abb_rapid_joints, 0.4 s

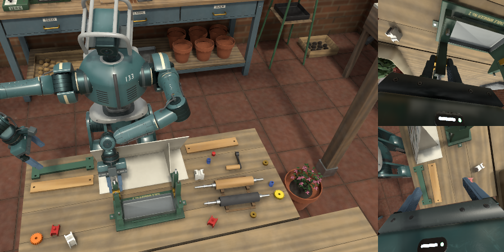R joints 133 80 -117 107 -56 90 -59, 379 -325 314, 0 43 -90, 100 -1 0, 101. L joints 100 3 -106 91 -110 74 93, 503 -63 179, 49 0 -87, 0 100 1, 29. Torso joints 411. Base. Camera 1301 -16 1372, -66 20 -73, 24 97 5
T_ROB_R: MoveAbsJ [133.2,79.7,-116.6,107.2,-55.6,90.4,-59.4], vmax, fine, tool0;
T_ROB_R: g_MoveTo 101.5;
T_ROB_L: MoveAbsJ [100.5,2.5,-106.1,90.5,-109.7,74.4,93.1], vmax, fine, tool0;
T_ROB_L: g_MoveTo 28.8;
Set_torso [410.8];
Set_base [0.0,0.0,0.0];

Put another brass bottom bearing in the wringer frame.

T_ROB_R: MoveAbsJ [133.3,79.6,-116.6,107.1,-55.5,90.5,-59.4], vmax, fine, tool0;
T_ROB_L: MoveAbsJ [96.2,1.2,-110.5,89.1,-114.2,70.6,96.2], vmax, fine, tool0;
T_ROB_L: g_MoveTo 0.2;
Set_base [0.0,0.3,0.0];
